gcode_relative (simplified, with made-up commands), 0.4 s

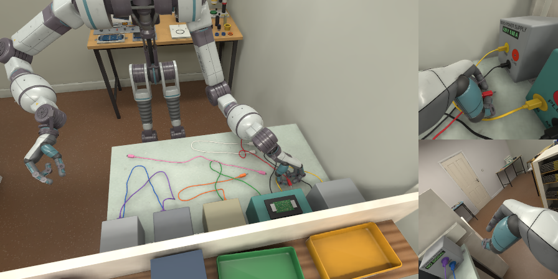R 608 -394 161, 74 51 -44, 57 -82 1, 12, tips 22 35 153, 23 80 155, 8 55 93. L 721 535 0, 46 0 -89, 0 -100 0, 11, tips 25 -36 133, 26 -80 135, 9 -54 93. Base. Camera 1180 28 943, -63 17 -76, 21 98 4

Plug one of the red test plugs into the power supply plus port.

T1 G91 G1 X0.0 Y0.0 Z0.0 A0.0 B0.0 C0.0 S11.7
T2 G91 G1 X-1.8 Y-0.6 Z-3.1 A0.1 B0.3 C-1.0 S9.4
T2 M100 (thumb) -0.7 -2.2 -0.2
T2 M100 (index) 0.6 1.2 0.0
